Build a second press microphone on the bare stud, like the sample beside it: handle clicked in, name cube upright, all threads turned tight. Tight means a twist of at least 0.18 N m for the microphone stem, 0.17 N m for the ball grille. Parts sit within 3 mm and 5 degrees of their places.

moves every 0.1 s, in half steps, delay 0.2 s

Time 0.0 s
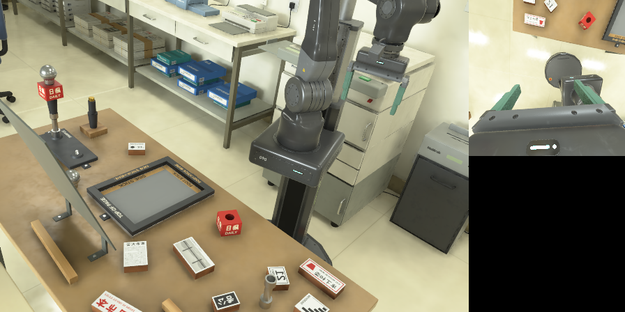C533 R598605478500600500412500548110e576528566

hold
B502495500
B505482500
B510467500
B512458501
B512459501
R502500499 B509469500
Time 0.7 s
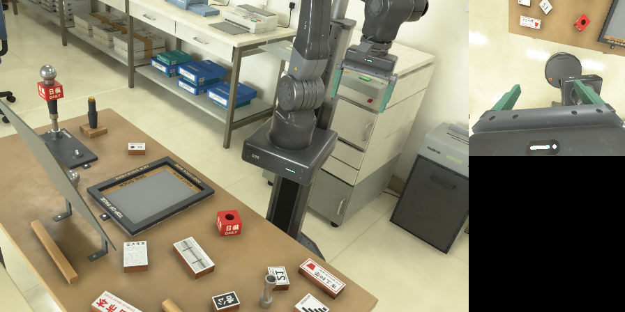C533 R589605480500600500412500548110e569528568

B505485500
hold
hold
hold
hold
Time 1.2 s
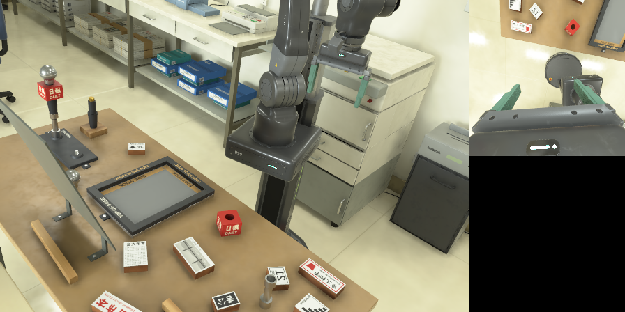C533 R578605482500600500412500548110e555528570

hold
hold
hold
R495510487500492500460
R488524472500482500460
R478546448500466500460
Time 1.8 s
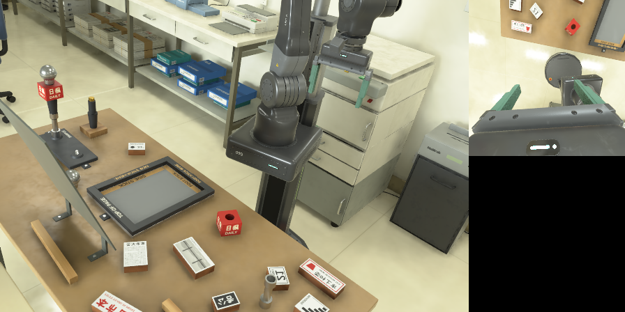C533 R578605483500600500412500548110e556528570

R470564427500452500462
R465576414500444500500
R463580410500440500500
R463580410498438501500
R463580410498438501500
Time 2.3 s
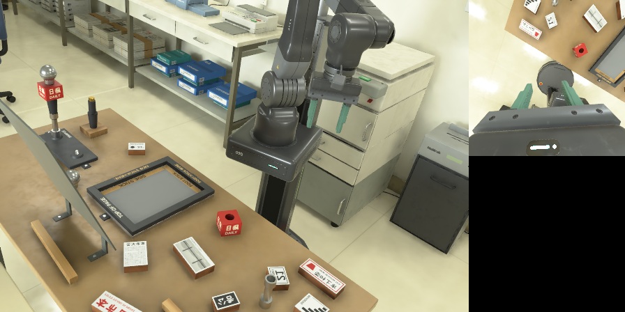C533 R571620465500600501400500510060e562528554

R463580410497438499500
R462580409497438499500
R462580409498438501500
R463580410498438501500
R463578410498438501500
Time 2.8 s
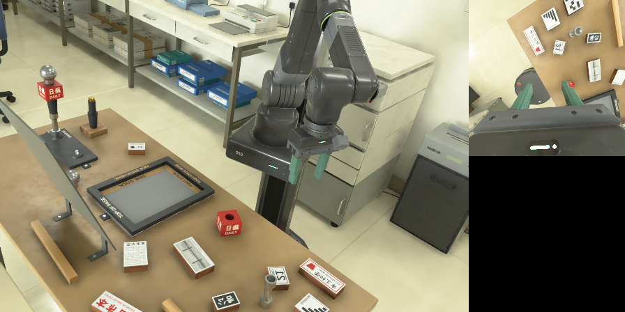C533 R561642441500600501411501454060e565535523

R463578410498440501500
R463580410497440499500
R464580412497440499500
R466578420498444501500
R472572433498454501500
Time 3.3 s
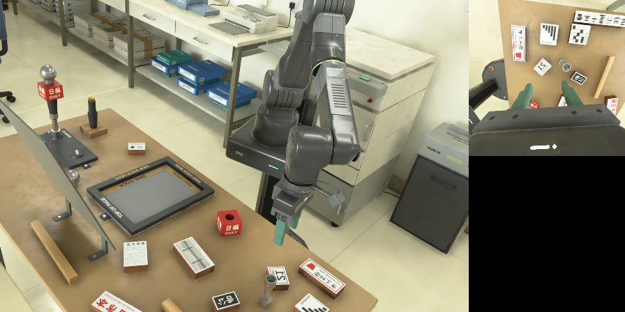C533 R551664417500600501449501414060e563551495

R484556461497472499500
R495536484497488499500
R499514498
hold
hold
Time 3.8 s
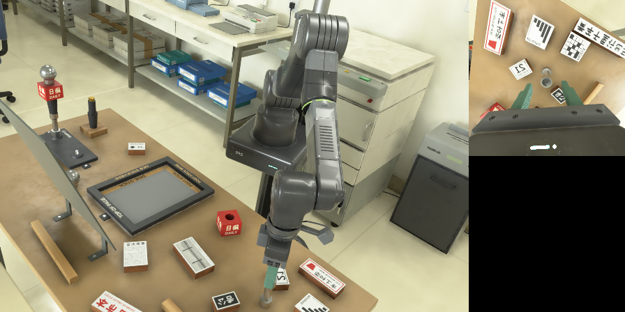C533 R546679405500600500476500403060e561567479

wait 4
R500496504
hold
hold
hold
R499506503
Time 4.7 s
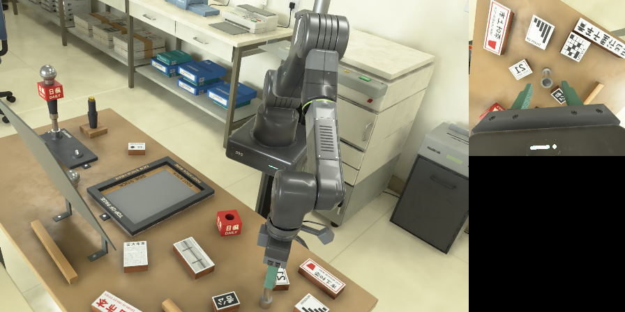C533 R546679405500600500476500403060e561567479

R499516503
R501530502
R501538502
R501534502
R499522503
R499510503
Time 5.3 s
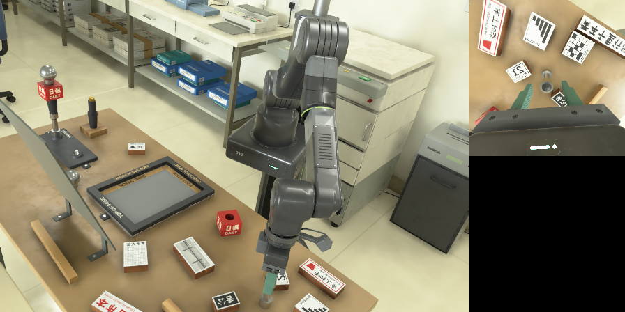C533 R546685405500600500476500403060e561570477

hold
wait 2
R499498503500500500460
R499498503500500500460
R499498503500500500460
R499498503500500500460
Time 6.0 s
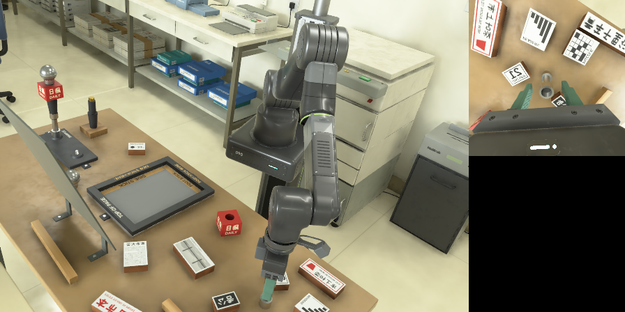C533 R546688405500600500476500403060e561571475

R499498503500500500464
hold
R499488503
R499472503
R487448513
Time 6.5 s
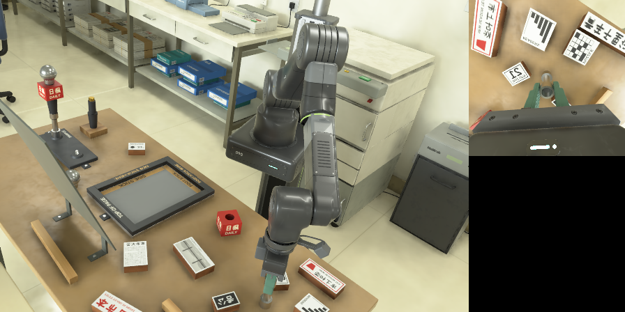C533 R546688405500600500476500403026e561571475

R466424529500498500500
R442428551500496500500
R421456570500496500500
R408484580500496500500
R403494583500494500500
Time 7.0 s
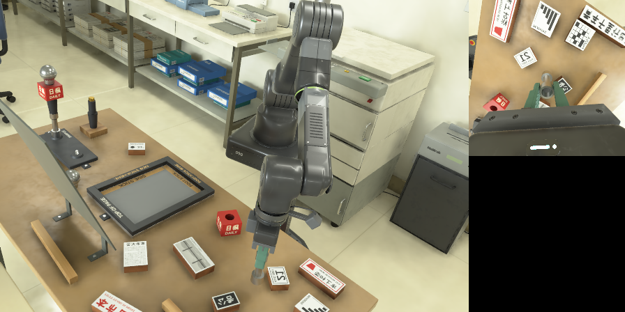C533 R537674412500600500478500403026e557562483

R401496584500494500500
R402496586501496502500
R404496585501496502500
R403498583500494500500
R403498583500494500500
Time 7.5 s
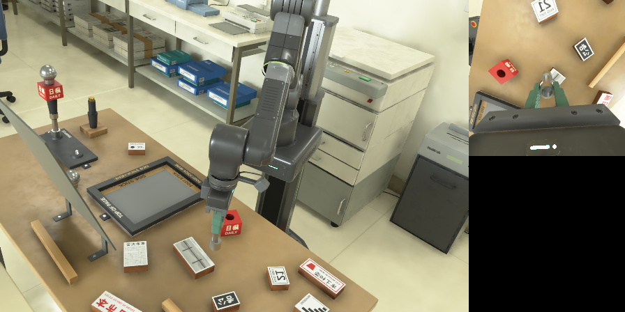C533 R512673435500600500482500402026e544552495

R401496584501496502500
R403496583501496502500
R404498585500494500500
R404498585500494500500
R403496583501496502500
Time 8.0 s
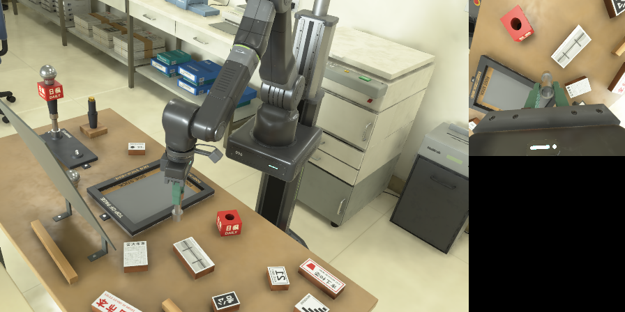C533 R486673457500600500487500401026e531549505

R403496583501496502500
R405498582501494502500
R405498582501494502500
R405496582501494502500
R403496583500496500500
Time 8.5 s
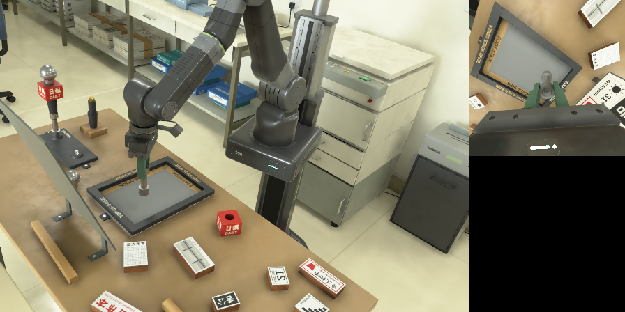C533 R462673477500600500491500400026e516548514

R403498583500496500500
R405498582501494502500
R405496582501494502500
R406496584501496502500
R406496584500496500500
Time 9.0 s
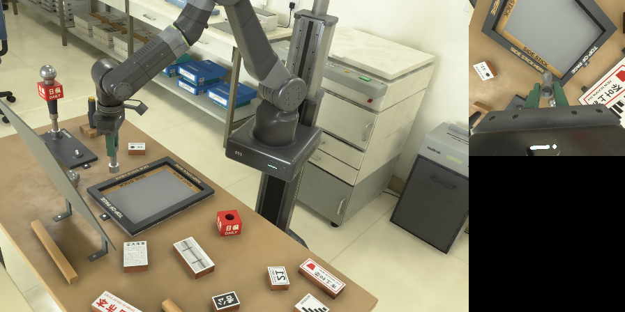C533 R434672502500600500497500400026e501552524

R406496581500494500500
R406498581501494502500
R412502578499496503500
R421512570499496503500
R444518550
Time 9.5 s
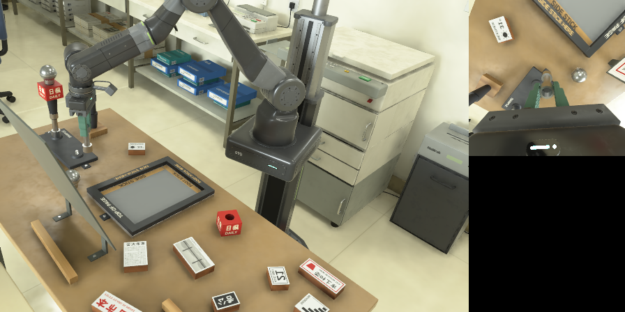C533 R408672524500600500502500400026e486561534

R474520523
R496514505
hold
R504500500500500500500
hold
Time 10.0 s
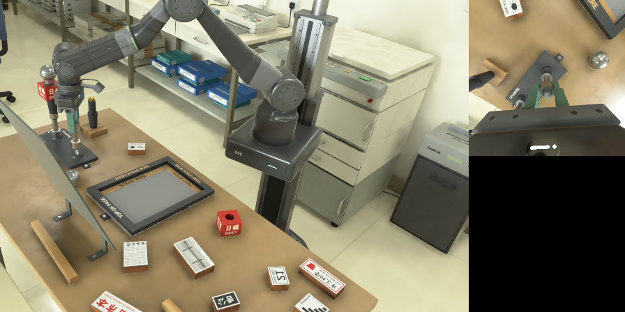C533 R398677533500600500503500400026e477569539

hold
hold
hold
R503496498
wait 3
R503504501
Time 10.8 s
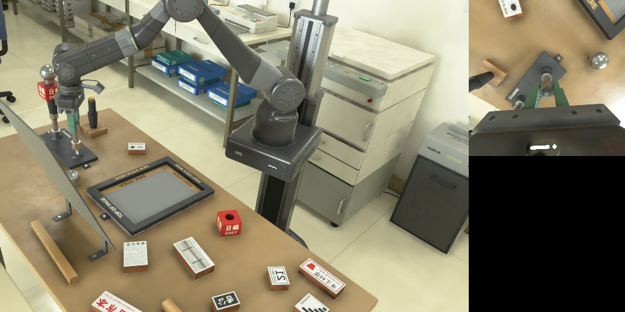C533 R398677533500600500503500400026e477569539

R503512501
R501518502
R501518502
R503514501
R503508501500508500500
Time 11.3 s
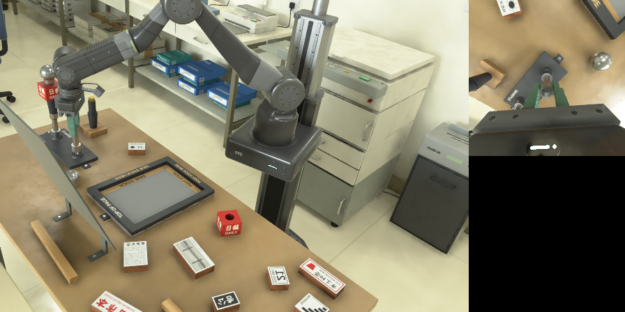C533 R398680533500600500503500400026e476571538

R503502501500548500500
R503502501500594500500
R503502501500616500500
R503502501500620500500
R503502501500622500500
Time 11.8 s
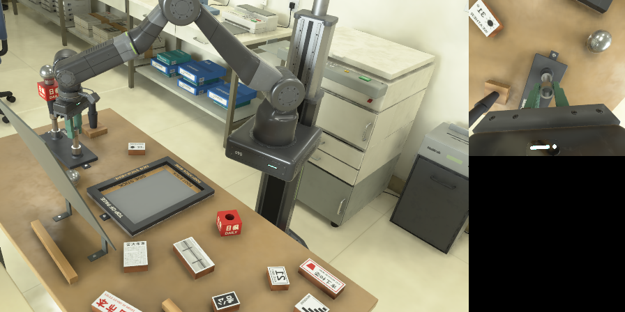C533 R398682533500600500458500409026e475572538

R503502501500622500500
R503502501500620500500
R503502501500620500500
R503502501500620500500
R503502501500622500500
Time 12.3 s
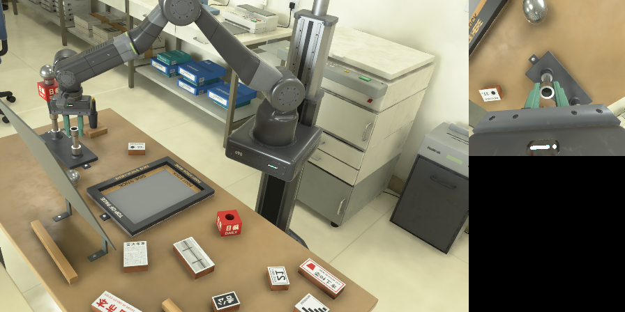C533 R398682533500600500400500497026e475572538

R503502501500622500500
R503502501500620500500
R503502501500620500500
R503502501500622500500
R503502501500622500500
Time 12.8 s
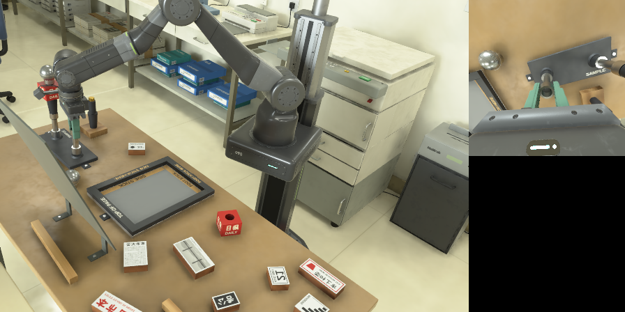C533 R398682533500600500454500589026e475572538

R503502501500620500500
R503502501500620500500
R503502501500620500500
R503502501500622500500
R503502501500622500500
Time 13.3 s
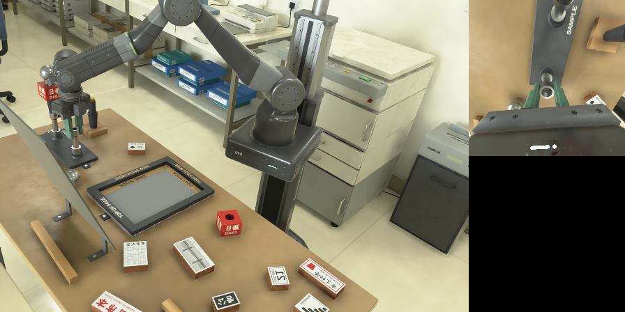C533 R398682533500600500559500581026e475572538

R503502501500620500500
R503502501500620500500
R503502501500622500500
R503502501500622500500
R503502501500620500500
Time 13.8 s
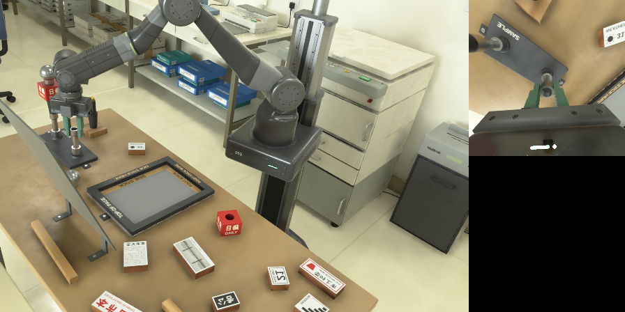C533 R398682533500600500598500482026e475572538

R503502501500612500500
R503502501500572500500
hold
R503502501500504500500
hold
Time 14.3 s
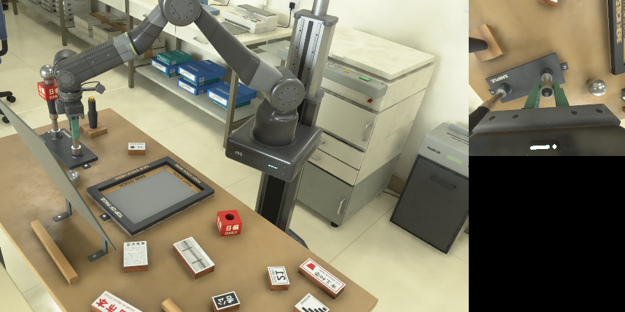C533 R398682533500600500550500413026e475572538

R503502501500500500512
hold
hold
hold
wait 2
R503496501500492500500
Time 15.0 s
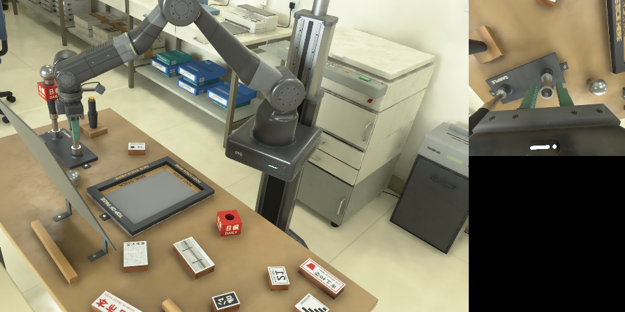C533 R398683533500600500549500413038e475572538

R503498501500454500500
R503498501500412500500
R503498501500390500500
R503496501500386500500
R503498501498386501500
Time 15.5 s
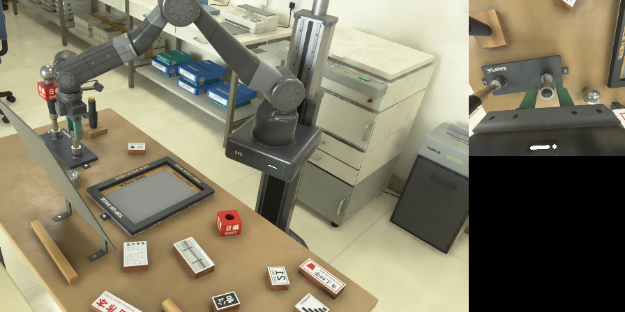C533 R398683533500600500575500434038e475572538

R503498501498388501500
R503498501500388500500
R503498501500386500500
R503498501500386500500
R503496501500386500500
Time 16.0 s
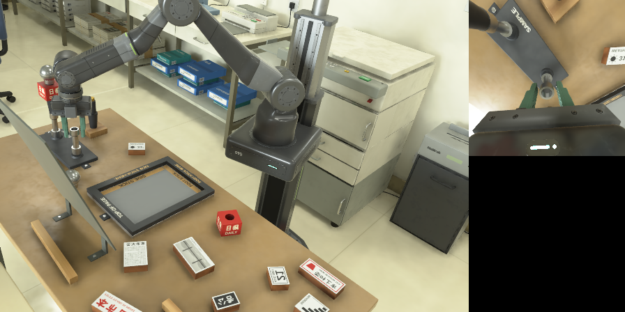C533 R398683533500600500595500532038e475572538

R503496501500386500500
R503498501500388500500
R501498502500388500500
R503498501500386500500
R503498501500386500500
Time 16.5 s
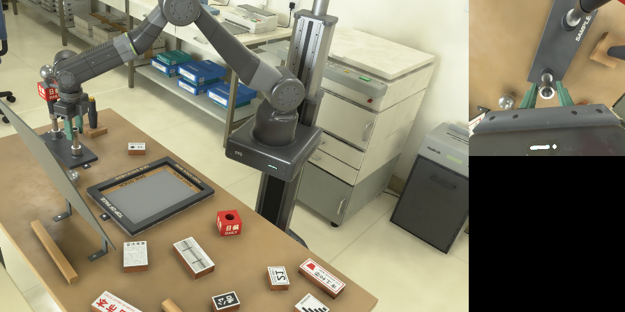C533 R398683533500600500519500598038e475572538

R503498501500388500500
R503498501500388500500
R503498501500386500500
R503498501498386501500
R503498501498386501500
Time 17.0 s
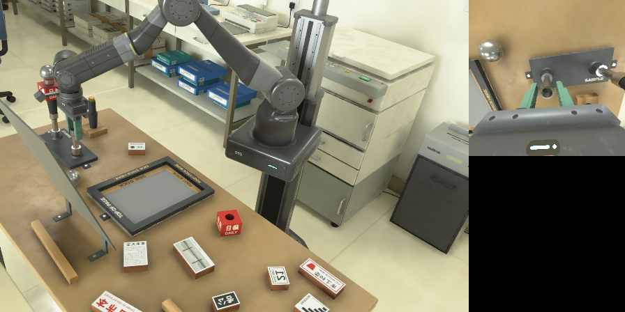C533 R398683533500600500425500566038e475572538

R501496502500388500500
R503496501500388500500
R503498501500386500500
R503498501501394502462
R503498501501434502500
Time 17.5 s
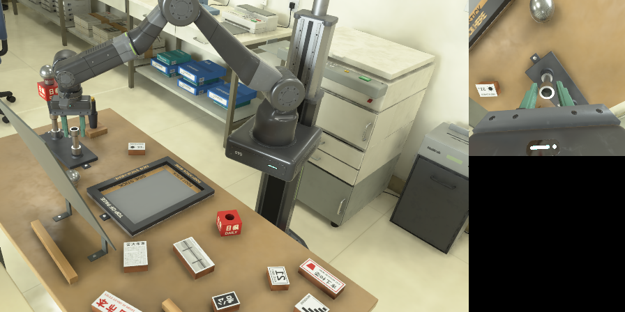C533 R398682533501600500406501467038e475572538

R503498501498476501500
hold
R503498501500500500500
hold
R503498501500508500500
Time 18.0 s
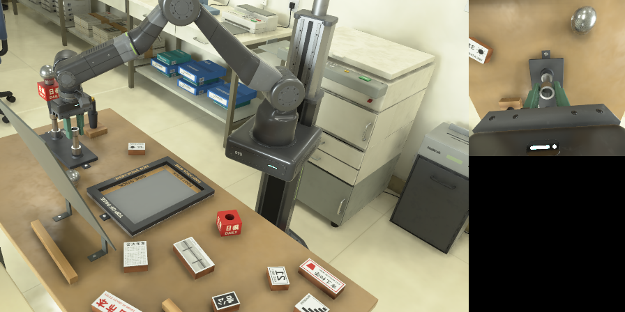C533 R398683533500600500434500425027e475572538

R503498501500546500500
R503498501500588500500
R503498501500608500500
R503498501500612500500
R503498501500614500500
